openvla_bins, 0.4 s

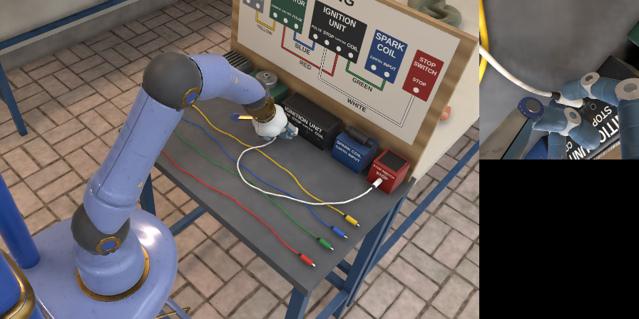R 108 -65 1285, 31 34 89, 62 -78 8, 19, tips 0 28 100, 12 4 133, -11 4 132. Base. Camera 910, 5 -68 -73

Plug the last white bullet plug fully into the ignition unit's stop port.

137 127 130 128 124 124 8 128 128 128 128 128 128 128 128 128 128 128 128
